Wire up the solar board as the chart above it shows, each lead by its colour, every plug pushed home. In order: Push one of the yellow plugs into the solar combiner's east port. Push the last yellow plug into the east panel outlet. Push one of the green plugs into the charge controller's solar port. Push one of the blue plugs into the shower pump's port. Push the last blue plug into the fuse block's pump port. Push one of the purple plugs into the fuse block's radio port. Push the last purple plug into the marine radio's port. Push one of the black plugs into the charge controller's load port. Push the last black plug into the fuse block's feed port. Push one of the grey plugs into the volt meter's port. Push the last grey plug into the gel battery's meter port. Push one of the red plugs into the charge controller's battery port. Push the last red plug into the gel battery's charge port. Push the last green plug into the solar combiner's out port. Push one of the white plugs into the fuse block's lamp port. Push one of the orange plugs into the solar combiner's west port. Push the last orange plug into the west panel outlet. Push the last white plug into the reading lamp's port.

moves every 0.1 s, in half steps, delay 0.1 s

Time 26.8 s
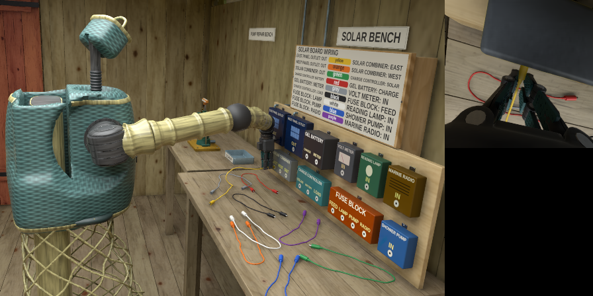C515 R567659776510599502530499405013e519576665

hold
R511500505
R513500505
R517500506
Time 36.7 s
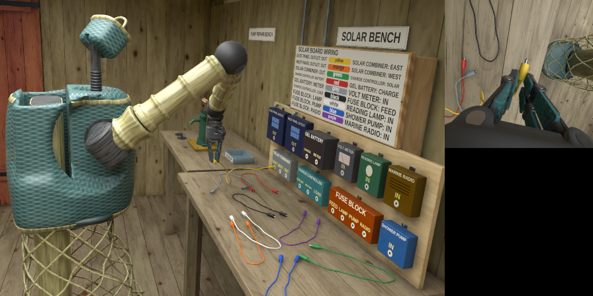C515 R497632721502599489404499471013e508516623

R482468603500452500500e491514576
R482470605500454500500
R488474604502454499500
R496476604502454499500
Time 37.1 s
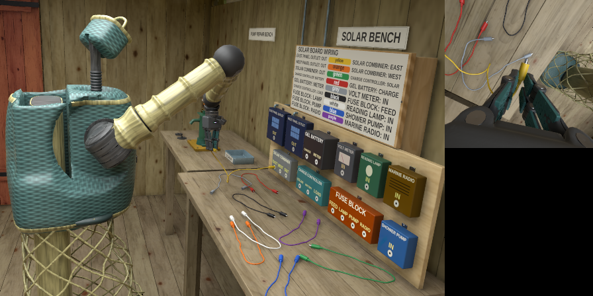C515 R494626741506599490418499442013e507519636

R508476601500454500500
R520478602500452500500
R541484593502452500500
R566492574502454499500e506542543
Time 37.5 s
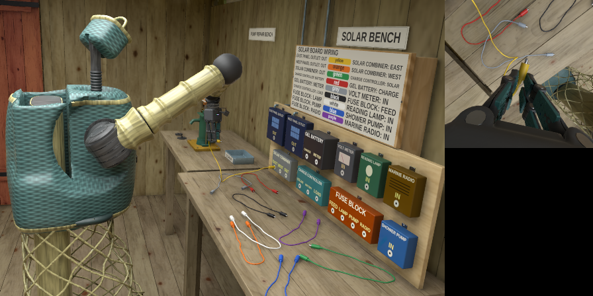C515 R498621766508599493448498415013e506530655

R588500551502454499500
R600506527502454499500
R608510513502454499500
R609508509500454498500
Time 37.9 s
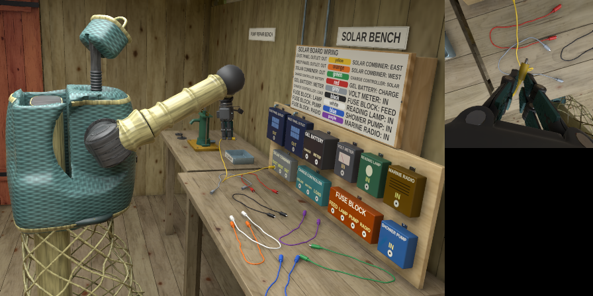C515 R516621774510599497477499403013e509538658

R608506513500452498500
R607504519500454498500
R604500520500456498500
R598496521500458498500
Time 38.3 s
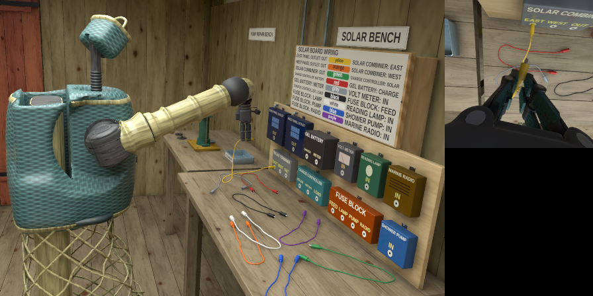C515 R539622778510600500512499401013e514549659

R584496517500470498500
R566496515
R541496510
R517498504
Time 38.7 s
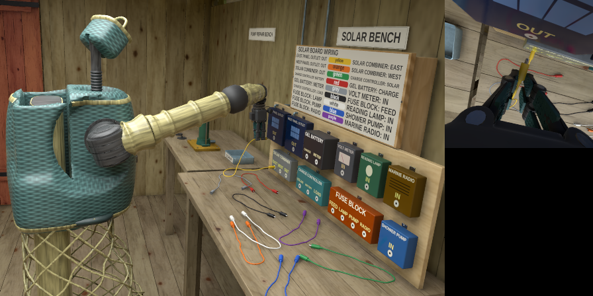C515 R555621782509600502530499405013e514557665

R504500501500500498500
hold
hold
hold
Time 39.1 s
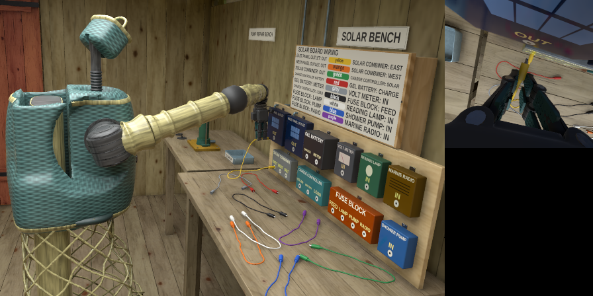C515 R557621782510599502530499405013e514558666

hold
hold
hold
hold
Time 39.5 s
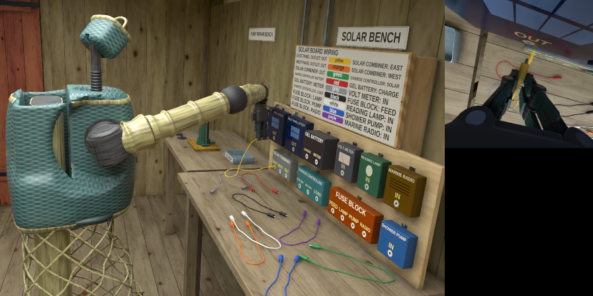C515 R557621782510599502530499405013e514558666

hold
hold
hold
hold
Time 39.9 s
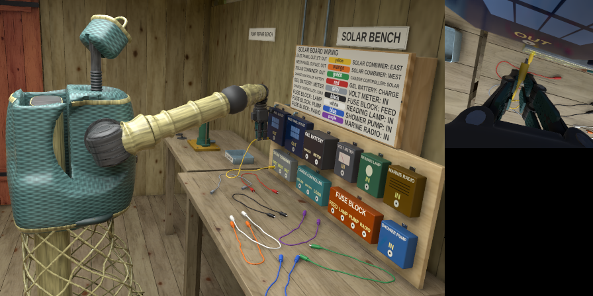C515 R557621782510599502530499404013e514558666

R510498509
R518498517
R518500517
R516500508
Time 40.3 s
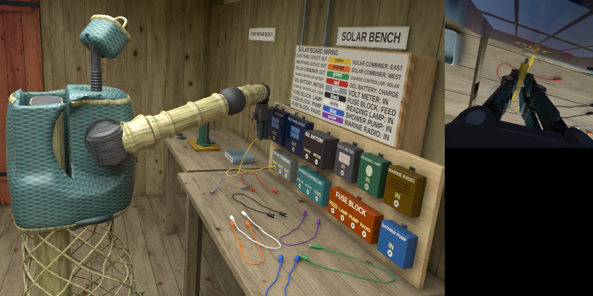C515 R559621785510599502530499405013e513560669

R512498503
R510498501
R512500503
R513502505
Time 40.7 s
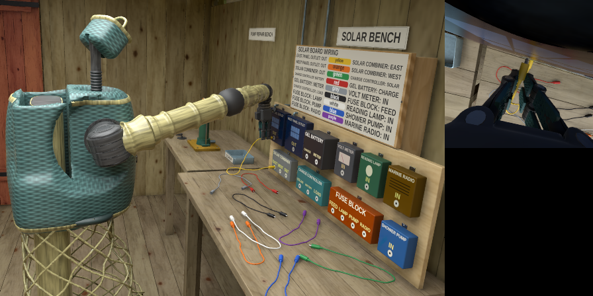C515 R563621786510599502530499405013e511562673

R513500505
R515500506
R513502505
hold
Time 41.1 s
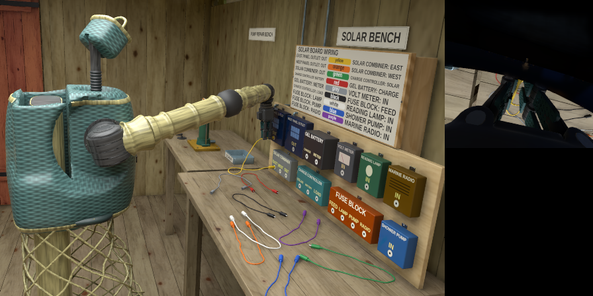C515 R564621786510600502529499404013e510563675

hold
hold
hold
hold
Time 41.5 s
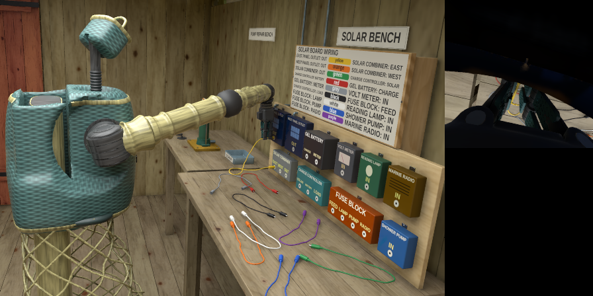C515 R564621786510600502529499404013e510564675

hold
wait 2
R509500504
R513500505
R515500506
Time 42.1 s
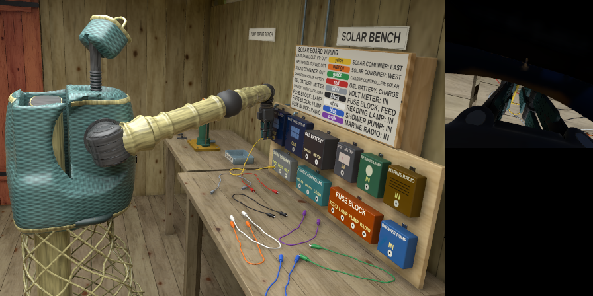C515 R564621786509600501529498404013e510564676

R519500507503498497500
hold
hold
R515500506
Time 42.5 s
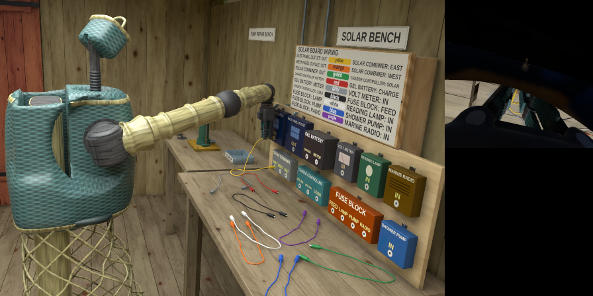C515 R564621786509600501530498404013e509565677

R511500505
R507500504
R505500503
hold
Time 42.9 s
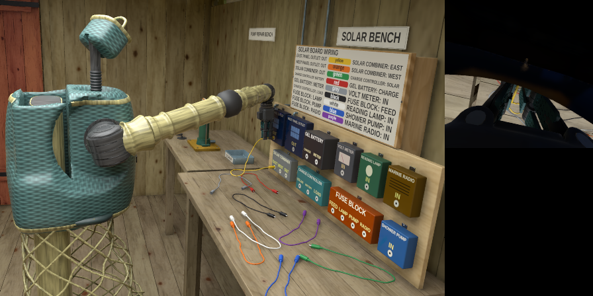C515 R564621786509600502530499405013e510564675

hold
R505502503504500491500
R505504503506500485500
R509502504e503482488
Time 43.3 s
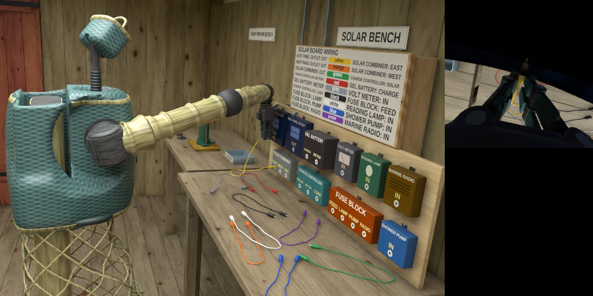C515 R564621786513599503529499404013e510563674

R515500506
hold
R517500506
R511500505
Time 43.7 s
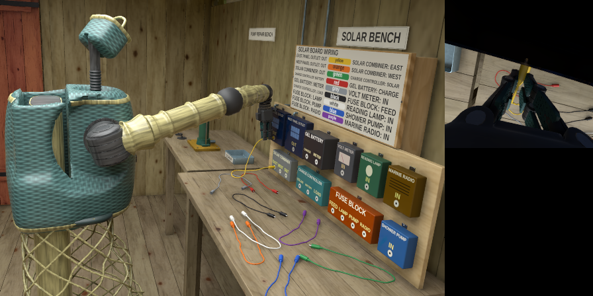C515 R564622786514599503529499404013e510561673

R507500504
hold
hold
R507500504
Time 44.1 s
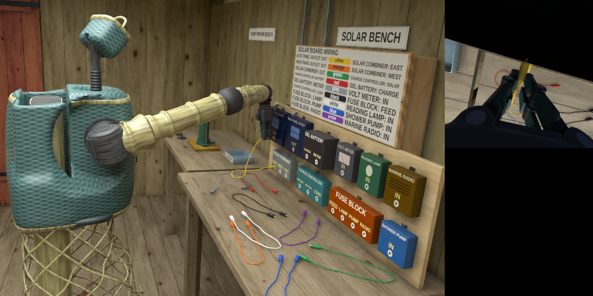C515 R564622786514599503529499404013e511561673

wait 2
R511496505500498502500
R513494505498498508500
R513496505
hold
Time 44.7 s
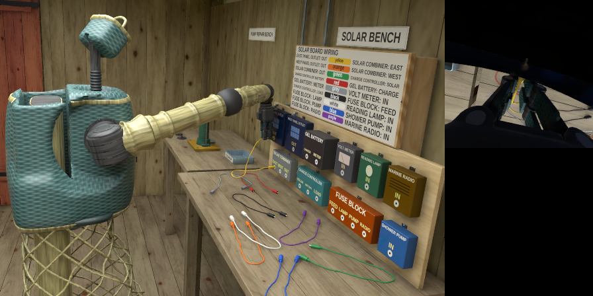C515 R564621786510600501529499404013e510563676

R508500502
R502500500
R500500502
R498498501
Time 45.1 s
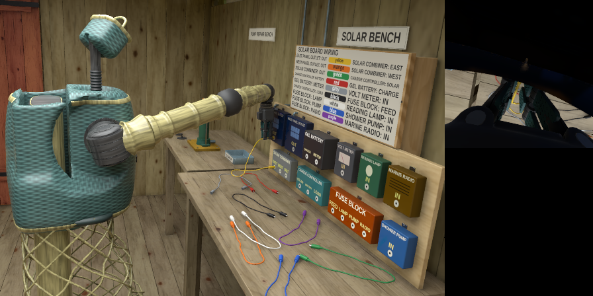C515 R564621786510599502530499405013e510562675

R498498501500500500500
hold
hold
R498498500500500500540
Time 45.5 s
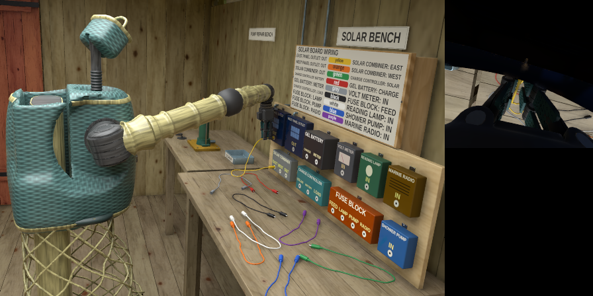C515 R564621786510599502530499404013e510562674

hold
hold
hold
hold
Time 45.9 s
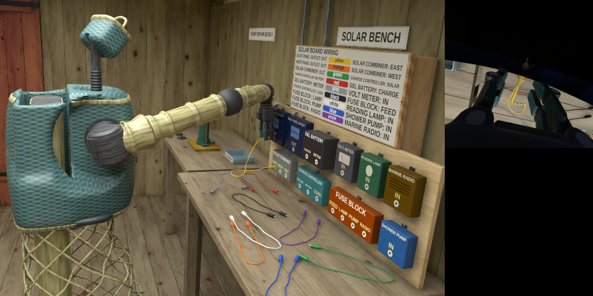C515 R564621786510599502530499404053e510562674

hold
R483496496
R452490486
R425488477502506500500
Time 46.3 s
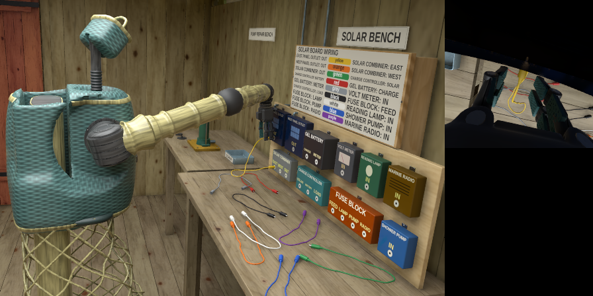C515 R561621785510599502530499404054e512559670

R410490471502518500500
R403500467500530500500
R401510469500538502500e499450463
R402518471500542502500e494458476
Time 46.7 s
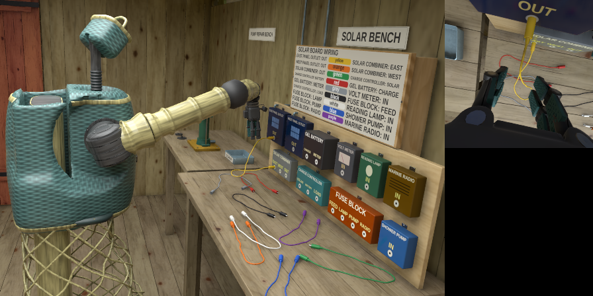C515 R544620780512599502517500401054e514550661

R403522469500544502500e494466482
R405530468500542502500e493470486
R407534466500542502500e491470487
R411536459500544502500
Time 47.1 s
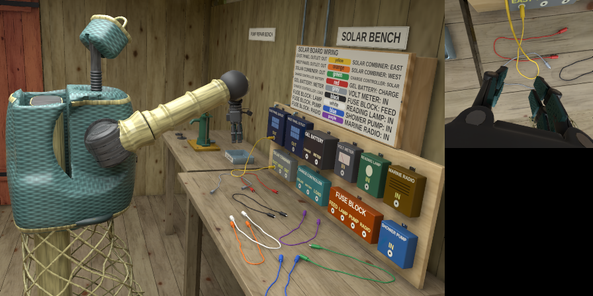C515 R520626772511599498481500402054e512540655

R423538447500544502500
R439538431500544502500
R459538417500544502500
R484534409500544502500
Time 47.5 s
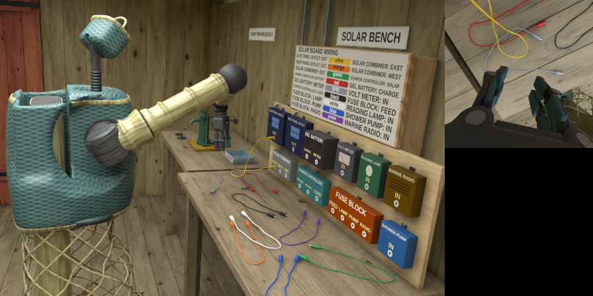C515 R506633761510599495453500412054e512535651

R510530403500544502500
R529524402500544502500e514480427
R537520402500544502500e512480427
R540514405500544502500
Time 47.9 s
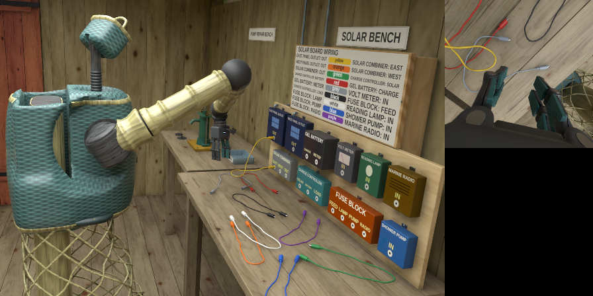C515 R506640740508599492427500432054e514530637

R544510408500542502500
R548510409498542500500
R550508409498544500500
R549506411500544500500
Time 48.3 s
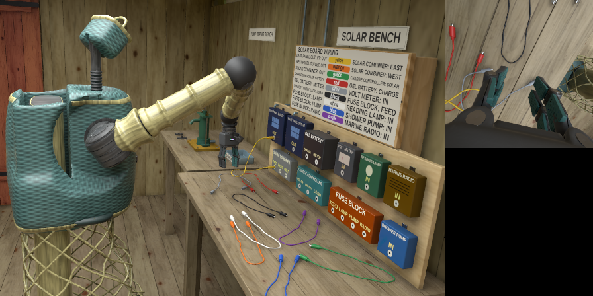C515 R516643719504599490409500460054e517527619

R552504410500542500500
R540502432498532500500
R518500469
hold
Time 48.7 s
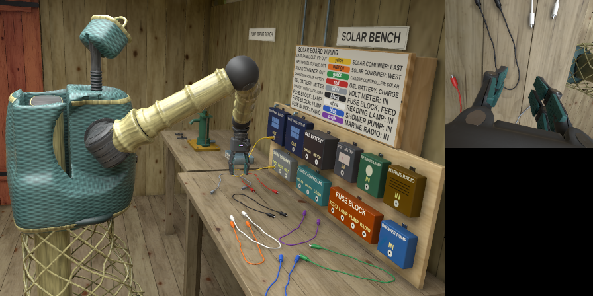C515 R527644701501599490401500489054e517526603

R499500504498500500500
hold
R512500478500510500500
R533502444500528500500e493494453
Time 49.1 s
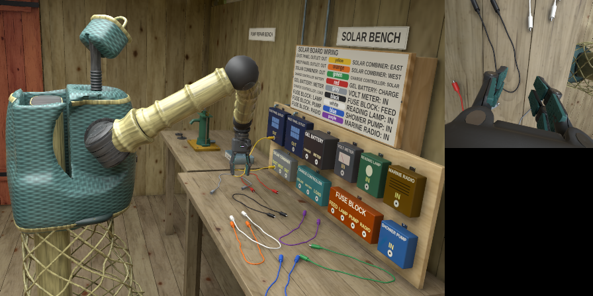C515 R527644700501599489400500490054e517526602

R549502422500538500500e492494434
R553500412500542500500e493498428
R555502413500542500500e491500428
R553504414500542500500
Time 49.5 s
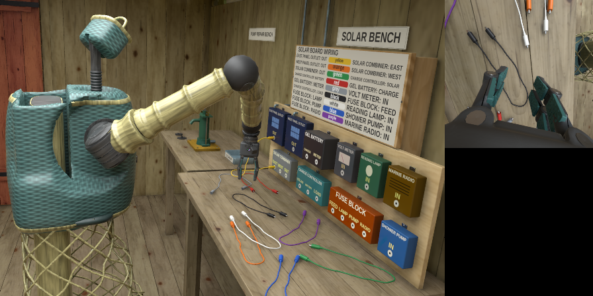C515 R538645682497599489402500521054e516526585

R553502414500542500500
R553502412498542500500
R555502413498544500500
R555502415499544498500
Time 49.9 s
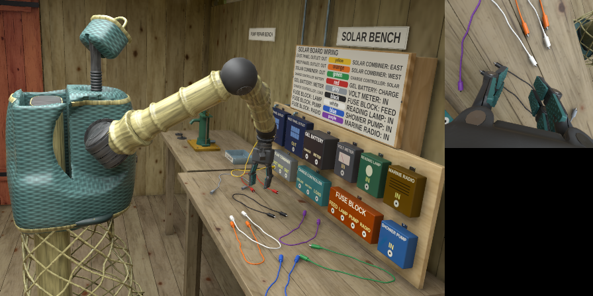C515 R550645663494599491414499551054e513527570

R553502414499542498500
R553502414500542500500
R553502414500542500500
R555502413498542500500
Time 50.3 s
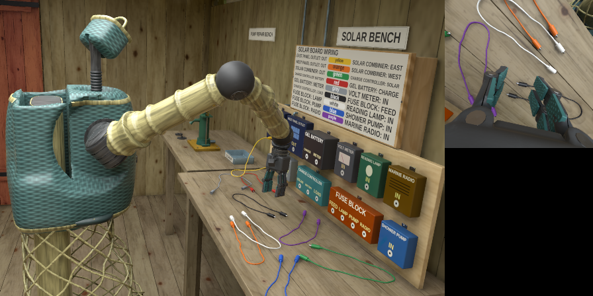C515 R561646646492599493433500574054e511529560

R553502414498542500500
R553502414499542498500e487506464
R555502415499542498500
R555504415498542500500
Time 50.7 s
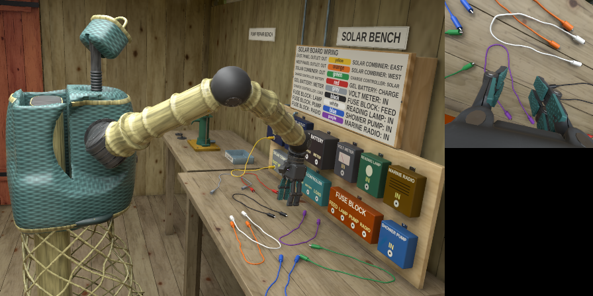C515 R573647626490599496461500592054e507532549

R555510415498542500500
R556516417500542500500
R557524422500542500500
R557534428499542498500
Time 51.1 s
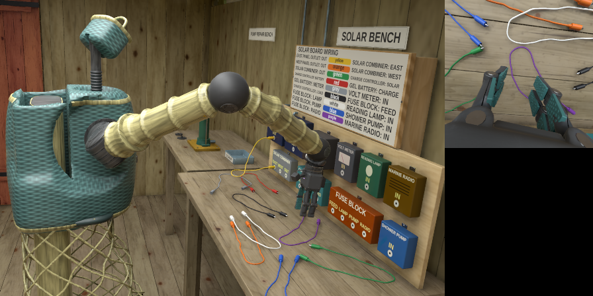C515 R585649607489599499493500600054e506536542

R556546440499542498500
R551558455498540500500
R538560472498532500500
R525552490499522498500
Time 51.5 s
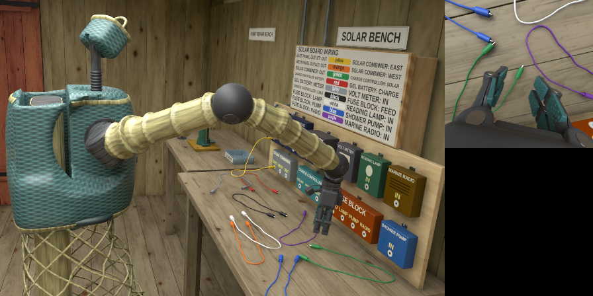C515 R599661592489599502528501596054e512546543

R512534501499514498500
R503512503
R499500504500500498500
R500498502
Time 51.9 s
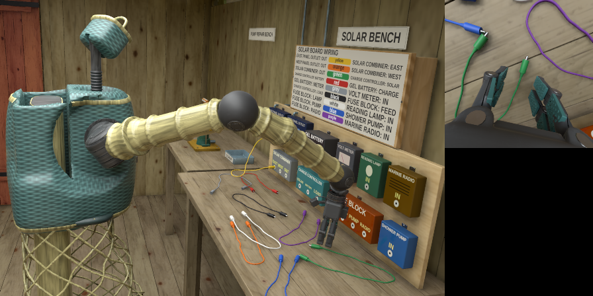C515 R602667591490599502536501593054e513548544

hold
hold
hold
hold
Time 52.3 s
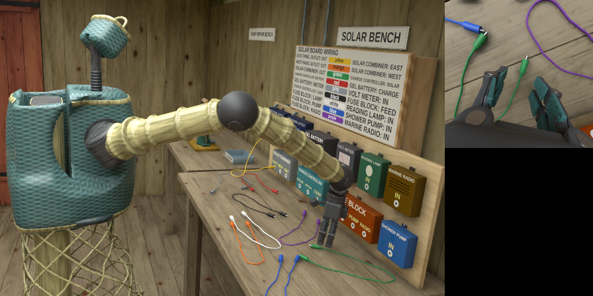C515 R602667591491600503536501593054e513548544

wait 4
R498496501
hold
R498498501
hold
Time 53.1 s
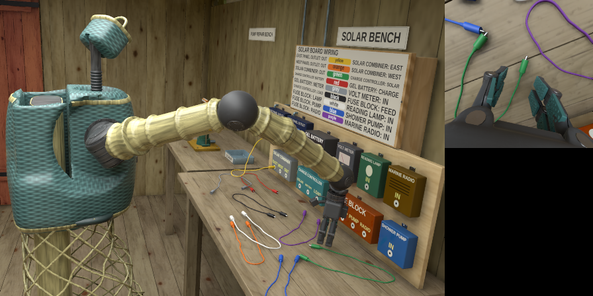C515 R602667591491600503536501593054e513548544

hold
R495516505500502500469
R492532508
R494536507
R499530504
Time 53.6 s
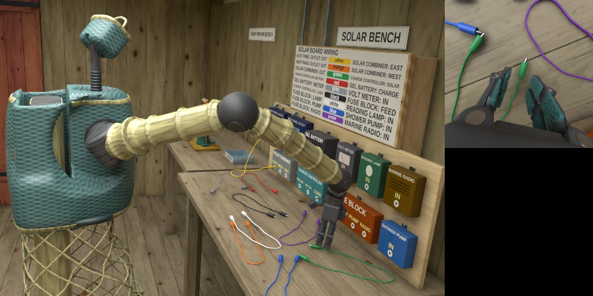C515 R600672592490599503537501593022e515550545

R500522500e508506510
R500512500e504502507
hold
R498502501
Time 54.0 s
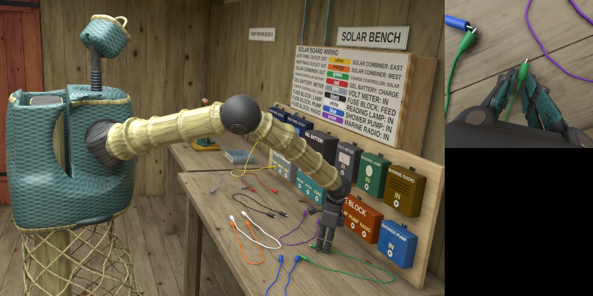C515 R601676592491600503537501593022e516551546

hold
hold
R498502501500500502490
R498502501500500502490
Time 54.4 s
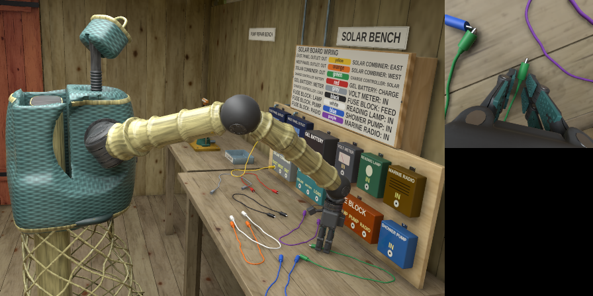C515 R601676592491600503537501593022e516551546

R498502500500500500482
hold
hold
hold
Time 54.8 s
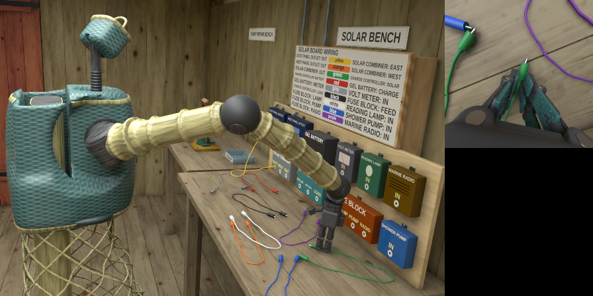C515 R600676593491600503537501593014e516551546

R496486499500496500500
R492460498500492500500
R488430497500480500500
R482408498500460500500
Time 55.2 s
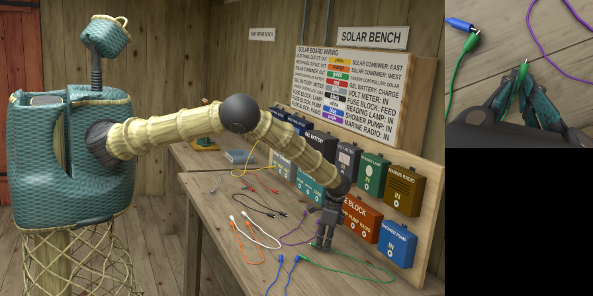C515 R600672592491600503534500594013e514549545

R480396499500446500500
R478394497500442502500
R476396496500442502500
R476394496500440502500
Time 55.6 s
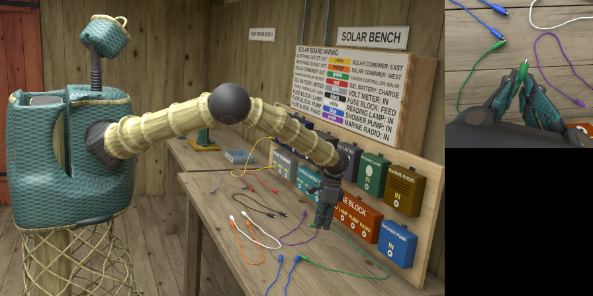C515 R595648591491600499492500600013e504540536

R474394498500440502500e464466479
R472394497500440502500
R469396498500440502500
R469396498500442502500
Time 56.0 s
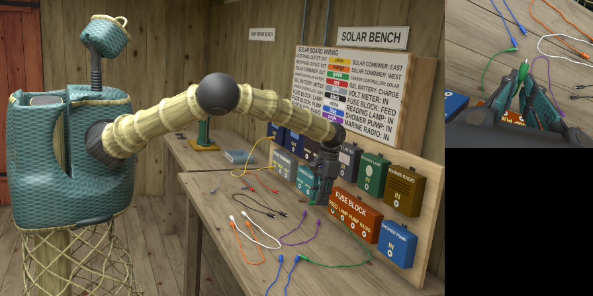C515 R591627590491600496454500589013e498535531

R468396498500442502500
R465398499500440502500
R465396499500440502500
R465396499500440502500
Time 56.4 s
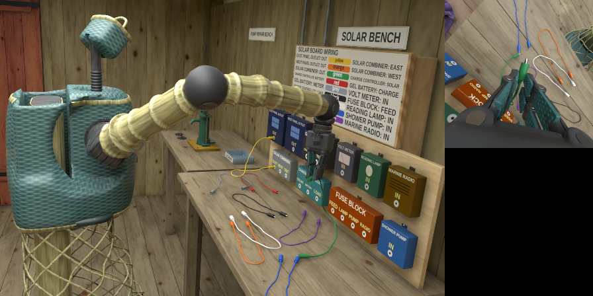C515 R584605590494600493420499560013e489530525

R465398499500442502500
R465396499498442501500
R463396499498440501500
R463396499499440504500
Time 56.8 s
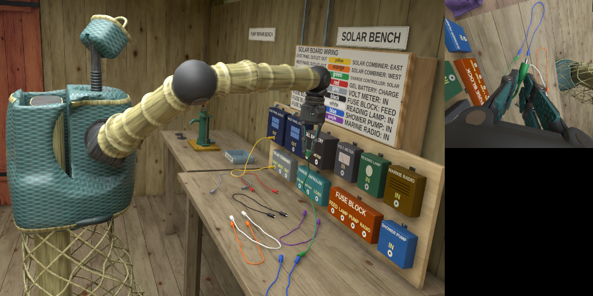C515 R576582589497599490402499519013e482527521

R465398499499440504500
R467398500500442502500
R465398499500442502500
R465398499498442501500
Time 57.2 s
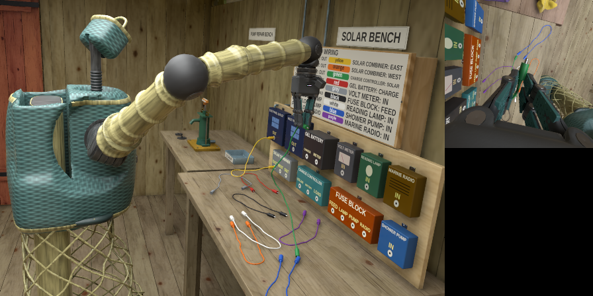C515 R569560589500599489404498473013e477524519

R465398501498442500500
R465398501500442500500
R463400507500440502500
R463402515498442501500
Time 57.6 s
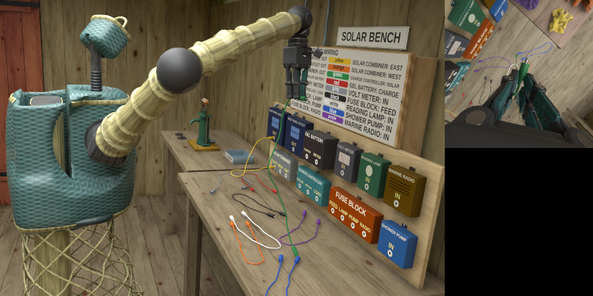C515 R561537589505599490425497434013e473520519

R468422537498442501500
R473454567500442502500
R483482568500454500500
R493496535500478500500
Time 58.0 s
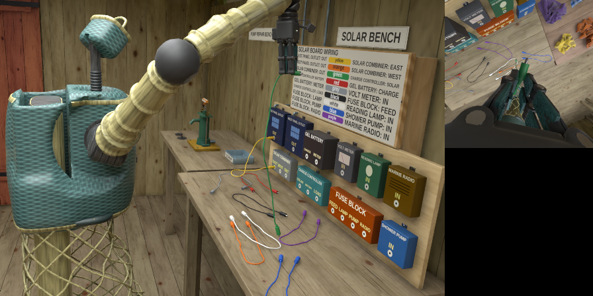C515 R553520599508599493466496406013e473514525

hold
hold
hold
hold
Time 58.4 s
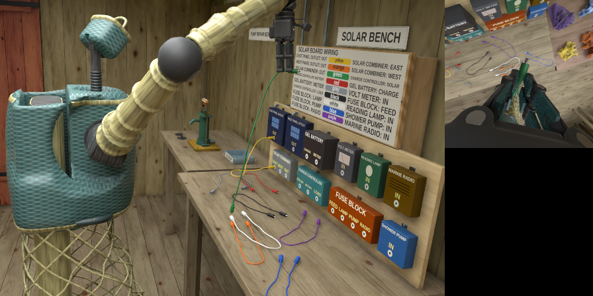C515 R553520601509599494471496404013e473514525

R499500504
R499500504
hold
hold
